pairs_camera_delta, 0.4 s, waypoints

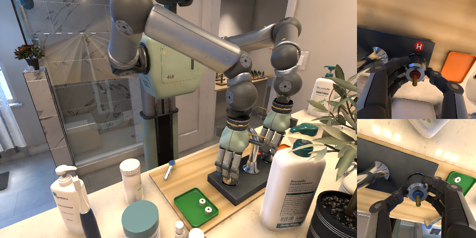R 163 154 576, 1 91 40, -59 33 -74, 42, tips 0 -28 145, 23 22 146, 0 32 147, -23 22 146. L 335 105 672, 0 91 41, 78 -26 56, 41, tips 0 28 145, 23 -22 145, 0 -31 147, -23 -22 145. Base. Camera 467, -1 -91 -41

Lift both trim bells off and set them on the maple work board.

R: position x=-2 y=-2 z=-1 rotation rx=-1.0 ry=-35.3 rz=-16.2 grip=-15 thumb thumb_x=+0 thumb_y=+11 thumb_z=-3 middle middle_x=+0 middle_y=-12 middle_z=-2 ring ring_x=+0 ring_y=-2 ring_z=+0 | L: position x=-1 y=-2 z=-1 rotation rx=-0.4 ry=-35.6 rz=-16.4 grip=-15 thumb thumb_x=+0 thumb_y=-11 thumb_z=-3 index index_x=+0 index_y=+2 index_z=+0 middle middle_x=+0 middle_y=+14 middle_z=-3 ring ring_x=+0 ring_y=+2 ring_z=+0 | base forward=+0 left=+0 turn_left=+0.0
